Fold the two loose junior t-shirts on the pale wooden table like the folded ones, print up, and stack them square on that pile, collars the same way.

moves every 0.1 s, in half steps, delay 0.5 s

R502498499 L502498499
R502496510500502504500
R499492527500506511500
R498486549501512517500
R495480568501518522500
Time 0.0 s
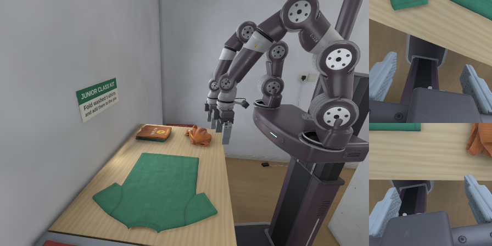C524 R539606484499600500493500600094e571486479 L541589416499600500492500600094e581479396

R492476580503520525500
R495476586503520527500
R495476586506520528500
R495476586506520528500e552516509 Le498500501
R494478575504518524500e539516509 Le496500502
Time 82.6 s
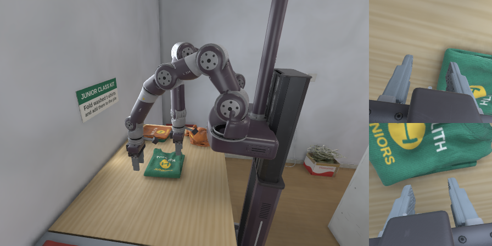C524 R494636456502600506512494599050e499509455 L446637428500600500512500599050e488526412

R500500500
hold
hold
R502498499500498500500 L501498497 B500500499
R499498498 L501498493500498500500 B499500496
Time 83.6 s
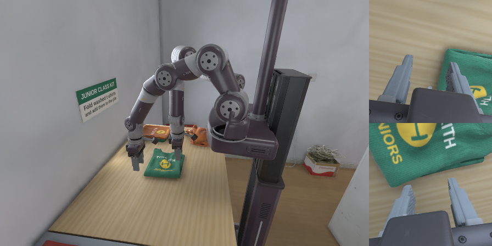C524 R494638450504599514512486598050e500512447 L446637427500600500512500599050e488526412

R489500481500492500500 L495498469498492501500 B496498482
R491498480500492500500 L496498467498492501500 B496498480
R488498479500492500500 L495498465500492500500 B495498478
R487500477500492500500 L494498463500492500500 B495498478
R487500475498492501500 L495498460498492501500 B495498477
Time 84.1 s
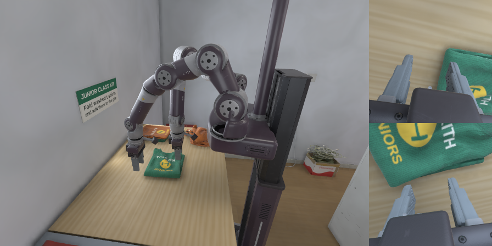C524 R493638450504599514512486598050e503513449 L446637427500600500512500599050e487526412

R487498475498490501500 L495498460498490501500 B495498477
R487498477500490500500 L495498460500490500500 B495498477
R487498477501490502500 L496496462500492500500 B495498477
R487500477500492500500 L494496463500492500500 B495499477
R487500477498492501500 L494498463498492501500 B495499478
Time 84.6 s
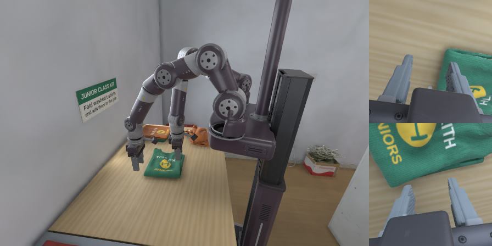C524 R494638450504599514512486598050e507514450 L446637427500600500512500599050e487526413

R488498479500492500500 L495498465498492501500 B495498480
R490498483500492500500 L498498470500492500500 B496498481
R491498484500494500500 L499498474500494500500 B496498483
R492500486498496501500 L498498477498494501500 B497499485
R494498487498496501500 L497498479498494501500 B497499488
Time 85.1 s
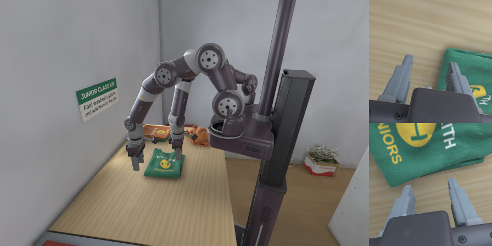C524 R494638451504599514512486598050e513516452 L446637428500600500512500599050e487525415

R496498491500496500500 L499498483500496500500 B498499490
R497498493501496502500 L501498487 B498499493
R500498496 L502498495 B499500496
L502498499
hold
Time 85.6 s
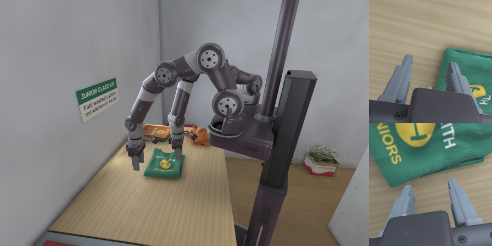C524 R494638451504599513512486598050e517518454 L446637428500600500513500599050e487525416

hold
hold
hold
R503498501
R499498503501500502500
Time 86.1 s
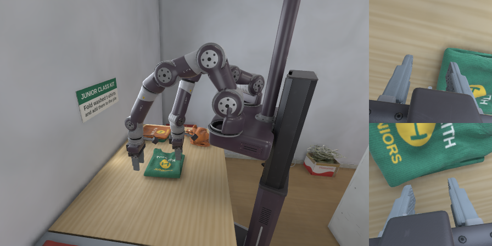C524 R494638451503599514512486598050e518518454 L446637428500600500513500599050e486525416

R494498507502500505500
R490498511503500507500
R485496516507500510500
R480496518507500515500
R475496518506500517500
R472494515504500518500
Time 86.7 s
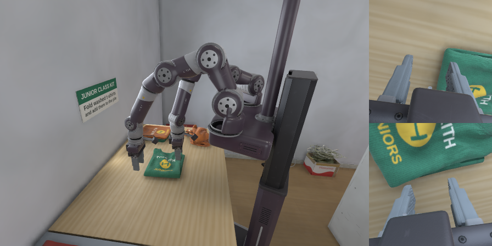C524 R493638451503599514512486598050e518518454 L446637428500600500513500599050e486524416

R469494510502498519500
R469494505498498521500
R471494498495498522500
R474494490491496519500
R480494480488496517500
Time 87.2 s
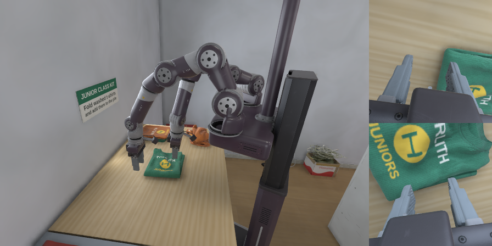C524 R488637455493598518514483597050e518517454 L446637428500600500513500599050e486524416

R487494475484496514500
R496496471482494508500
R507498471482494504500
R518498472482496499500
R527500477482498495500
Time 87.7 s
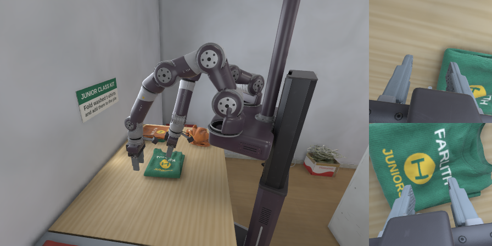C524 R480636455475596515515488598050e518517455 L446637428500600500513500599050e486524416

R532502483487498491500e502498504
R536504488491498489500e502498499
R537504494494498487500e502496499
R537504503497498488500e500498500
R534502507500500489500e502496499
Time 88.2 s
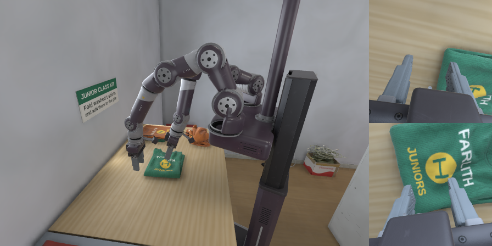C524 R480636448470595500511504599050e519515456 L446637428500600500513500599050e486524416

R531502510502500490500e502496499
R527502512502500490500e500500500
R522502510501500493500e501498502
R518500510502500495500e501498502
R512500508e501498502
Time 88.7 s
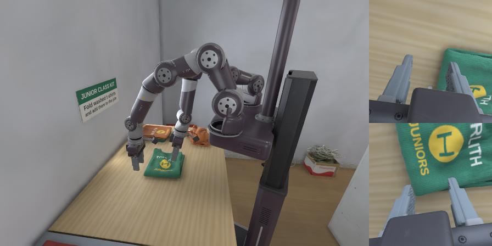C524 R489637446479598493510510599050e519514457 L446637428500600500513500599050e486524416

Re500500500
Re499502498
Re499500498
Re500500500
Re500500500
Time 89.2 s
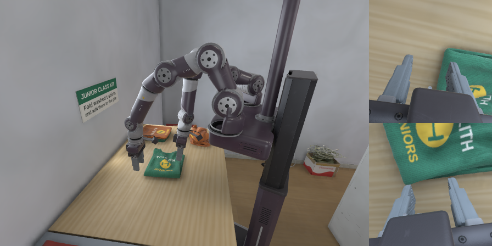C524 R495638448487599495511507599050e519514457 L446637428500600500513500599050e486525416

hold
hold
R501502488503500497500 L505502506503500501500
R499506478506500495500 L508506514506500499500
R495510469512500492500 L514512522508498499500
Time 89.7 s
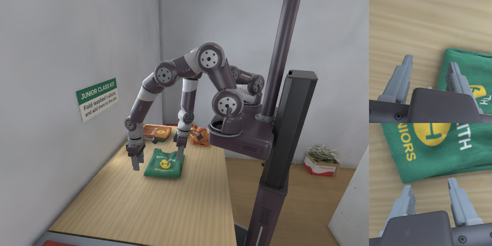C524 R495638449487599495511507599050e519514457 L446637428500600500513500599050e486524416

R495514460517500490503 L518514529511498500500
R493514455518500487500 L518516531513498499500
R495512454517502488500 L518514529513500499500
R496510462511502491500 L514512527511500500500
R497506473508500494500 L511508519509500500500
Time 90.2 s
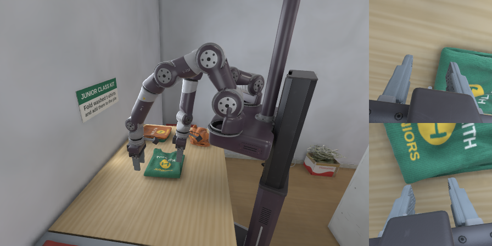C524 R494639445490599498511503599050e519515455 L447638430500600503513497599050e486525416

R499502487 L508504512
R503500497502500499500
hold
hold
hold
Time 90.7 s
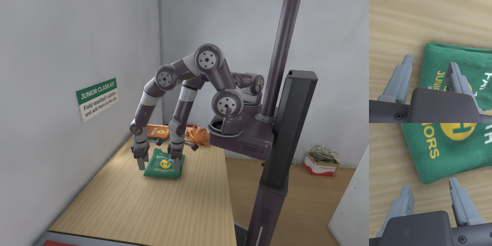C524 R492642434500599512512488599053e521524445 L450642437502599513512487598050e487528418

hold
hold
R503498503 L503496501
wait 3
R501508502 L503508503
R501518502 L505520502
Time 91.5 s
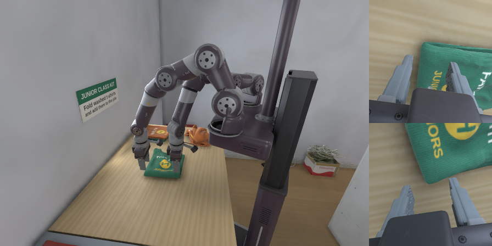C524 R492643433501599514511486598053e521526443 L451643438501599514512486598050e487529418

R502530504 L504530505500498500500
R502538505 L504538505
R502544505 L506542504
R502542505 L506542504
R502534505 L506534504
R502522504 L505522502500500500500
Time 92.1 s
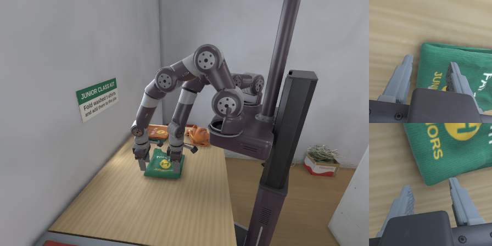C524 R492645434501599514511486598053e521528443 L451645438502599514512486598050e487530418

R501510502 L503510501
hold
hold
hold
hold
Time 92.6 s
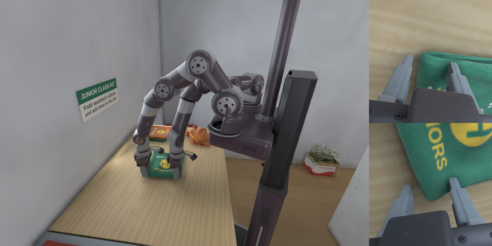C524 R492656435502599514512486598053e519538443 L452656439502599514511486598050e484539420

R503502501 L503500501
R503504501 L503502501
R503504501 L503504501
R503504501 L503504501
R503504501 L501502502
R503504501 L501502502
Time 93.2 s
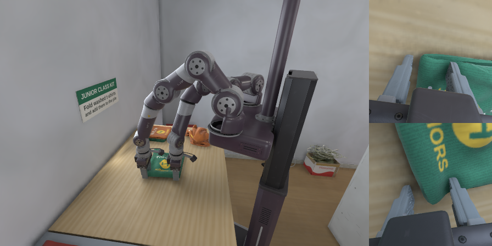C524 R492657435501599514512486598053e519539443 L452657440502599514511486598050e484541420

L503504501
R503502503 L503502503
R502502505 L502500505
R503502507500500500492 L502502505498500501495
R503500507 L503502507
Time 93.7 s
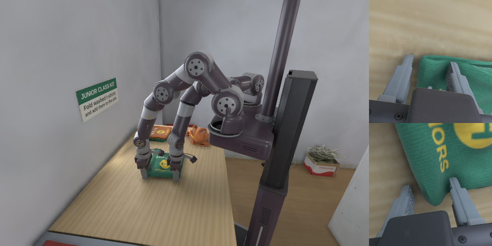C524 R492659435501599514511486598053e519540443 L452659440502599514511486598050e484542420

R503500507500500500494 L505500506500500500494
R503500507 L505500506
R503500507498500501494 L504502505500500500494
R503500507 L502502505
R503502507500500500493 L503502507498500501493
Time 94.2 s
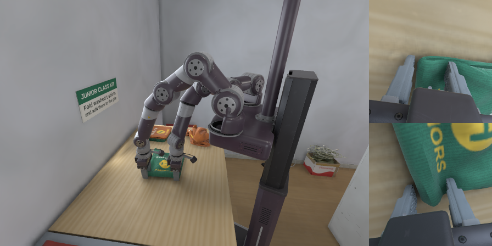C524 R492659436501599514511486598045e519541443 L452659441502599514511486598045e484543421

R503502507 L503502507
R503502507499500498494 L504502505500500500494
R503502507 L505502506
R502502505500500500493 L502502505497500499492
R504502505
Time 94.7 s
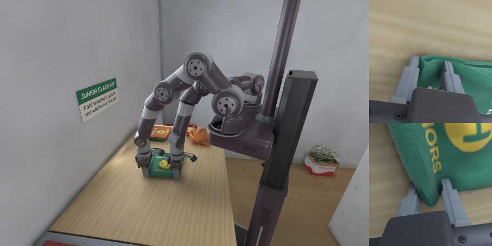C524 R492659438501599514511486598027e518540444 L452659442502599514511486598027e484543421

R503504503 L503504503500500500500
hold
R503504503500500500492 L503502501500500500492
R503504503500500500492 L503502501498500501492
R504504500499500498495 L501504502498500501495
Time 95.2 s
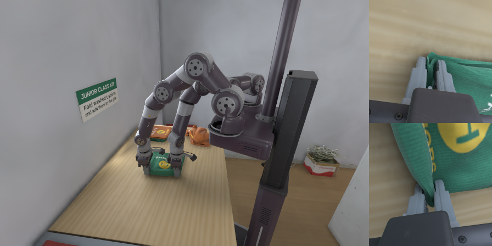C524 R492659439501599514511486598015e518540445 L452659444502599513511486598015e484542423

R504504500499500498495
hold
R504504500498500501500 L503502501
hold
hold
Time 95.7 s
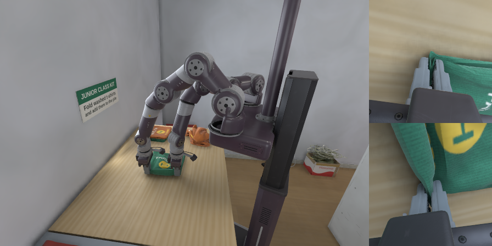C524 R492659439501599514511486598009e518540445 L452659444502599513511486598007e484542423

hold
hold
hold
hold
R505492511 L501492508501500502500
R505476522499498498500 L502478519
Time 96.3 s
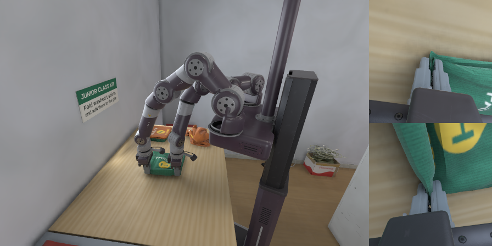C524 R492659439501599514512486598008e518539445 L452658444502599513511487599007e484542423

R507460536499494498500 L504462529501496502500
R509446544502492499500 L506448537501494502500
R511440548502492499500 L510440537501492502500
R511440548502492499500 L509438535500490500500
R512438545502492499500 L509436533502492499500
R509436540502492499500 L508436532502494499500
R508434538502492499500 L509434529502494499500
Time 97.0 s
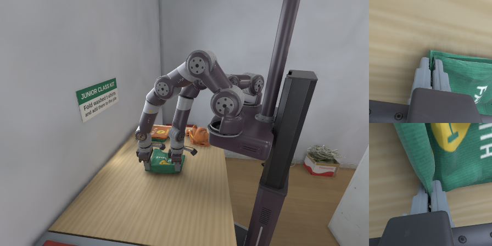C524 R493653445501599513509487599008e517534448 L453653448501599514509486599007e485538425

R510434537504494498500 L509432529502494499500
R507434536504494498500 L506430528502494499500
R504434538502492499500 L504430529502492499500
R500434539502490499500 L502434528502490499500
R498436540504488500500 L497434528504488500500
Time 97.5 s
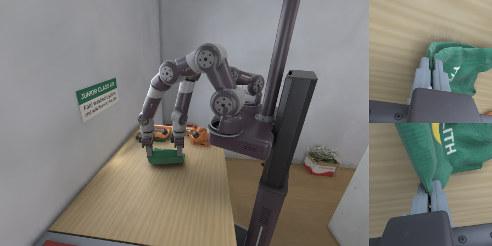C524 R495636456500599514501486599008e518516456 L455636457500599515502485599007e490525428

R497438541504486500500 L496436526504486500500
R496438544504486500500 L496436526503486501500
R495440546504486500500 L496438526502486499500
R495442548504484500500 L497440528502484499500
R493448553504482500500 L498448529503482501500
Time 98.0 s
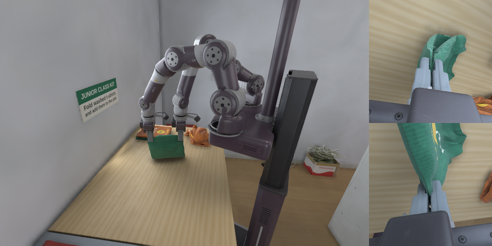C524 R495619467499599515494484599008e524501465 L456619464498599516495483598006e496512429

R491454559504478500500 L498454529504478500500
R490460560503476501500 L500458529504476500500e514488502
R489464562503472501500 L500462529503474503500e519494503
R488468565504472500500e511492519 L502468530503472503500e514492507
R486470566505472502500e515488533 L502470530503470503500
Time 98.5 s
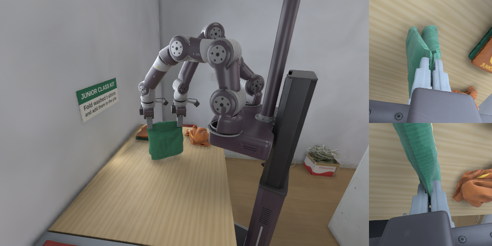C524 R493603479496598518481481596008e532489473 L454602471496598519481481596006e500503429

R485474568503470503500e512492536 L502474530503470501500
R483478569503470503500e509496535 L503478531503472501500
R480482568503472503500e505500535 L504484533503472501500
R482488567503472503500e500504535 L504488533505472502500
R481492565503470503500e498508534 L504490533505472502500
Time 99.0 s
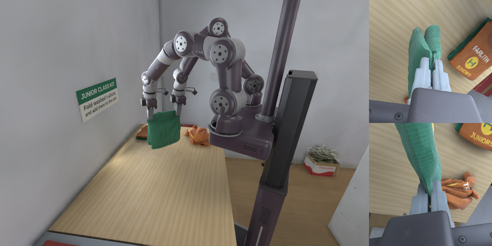C524 R490593496491598520459479588008e538483483 L454593479490597520459477588006e504500430

R479494564505470502500e495510533 L504494533505472502500
R476494563506470504500e493512534 L506494537505470502500
R476496563504472505500e494514536 L506494537507470501500
R475496562504472505500e492518536 L506496537507472501500
R473496562504470505500e490520537 L506496539505472502500
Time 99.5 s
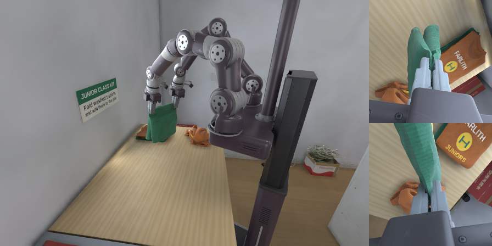C524 R485589514484597518437476574008e540482492 L454588488484597520438474574006e506498434

R471496563504470505500e489522538 L505496541505472502500
R470498560504472505500e489526538 L505496541507472501500
R476498548503476503500e489522529 L506498532505478502500
R484498533503482503500e492518521 L505498520503484501500
R493496514e496510511 L504496509503492501500
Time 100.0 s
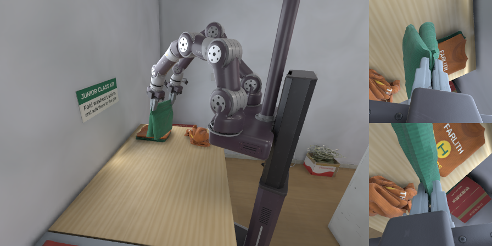C524 R478588532477596516421472554008e539485502 L455587498477595520421470553006e508500439

R499496503e497504503 L502498499503496501500
Re498502501
hold
L501498497
hold
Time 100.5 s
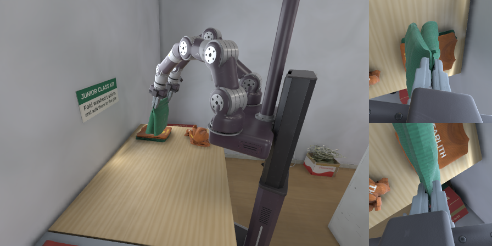C524 R471588545471595513412468536008e536491511 L457587507473595518412468536006e508503445

R501498497
R500498496 L500498496
hold
hold
hold
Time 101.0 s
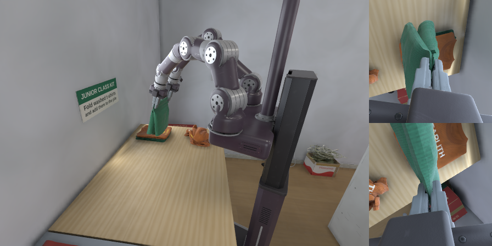C524 R471587545471595513412468536008e536491511 L457587507472594518412468535006e509504445

hold
hold
hold
hold
hold
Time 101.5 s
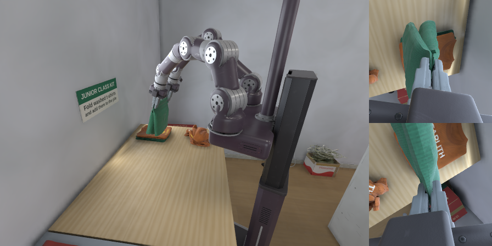C524 R471587545471595513412468536008e536491511 L456587507472594518412468535006e509504445

hold
hold
hold
hold
hold
hold
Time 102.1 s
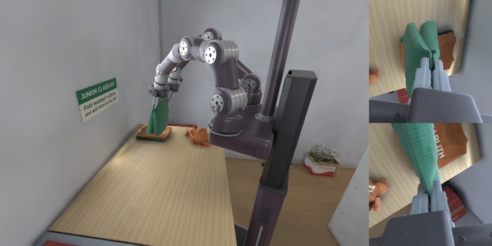C524 R471587545471595513412468536008e536491511 L456587507472594518412468535006e509504445

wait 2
B503496503
B509488509
B516478517
L501500506 B524468525
B530460531
B535454536
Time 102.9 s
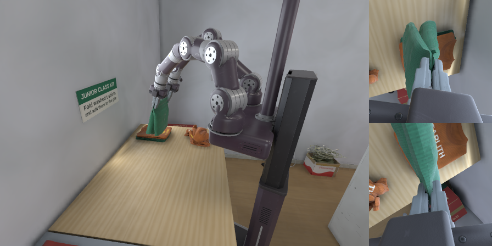C524 R471587545471595513412468536008e536491511 L456587507472594518412468535006e509504445

B538451538
B539450539
B538451539
B535455536
B530461531
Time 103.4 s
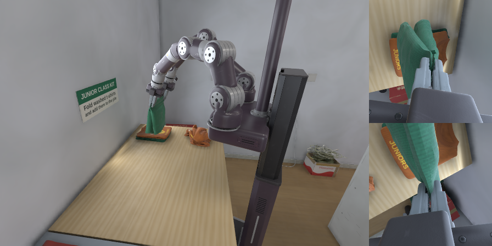C524 R461587553470595511410468529008e529491524 L450587514471594517410467528006e506504457

B523469524
B516478517
B508489509
hold
hold
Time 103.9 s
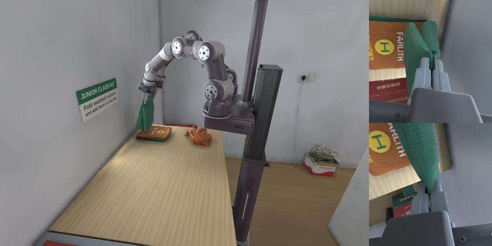C524 R440588569469595506407468516008e511491549 L434587529469594512407468515006e498503479

hold
hold
hold
hold
hold
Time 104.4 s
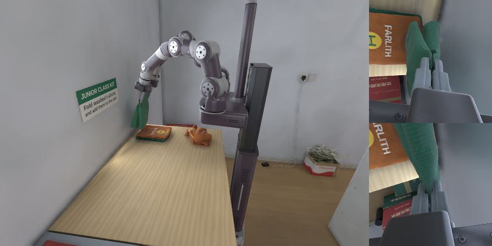C524 R432588573468595505406468511008e504491557 L428587533469594510406468510006e495503486

hold
hold
R502498499500500500500
hold
R502498499
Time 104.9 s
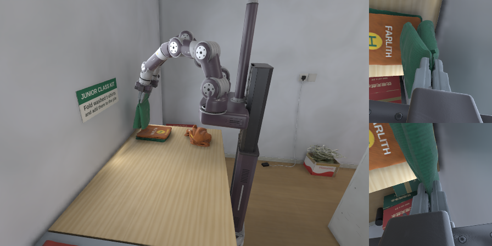C524 R432588573468595505406468511008e504491557 L428587533469594510406468510006e495504487

hold
hold
hold
hold
hold
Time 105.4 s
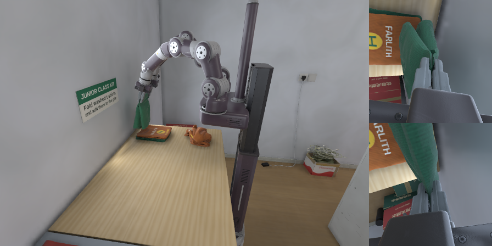C524 R432588573468595505406468512008e504491557 L428587532469594510406468510006e495503487

hold
hold
hold
hold
hold
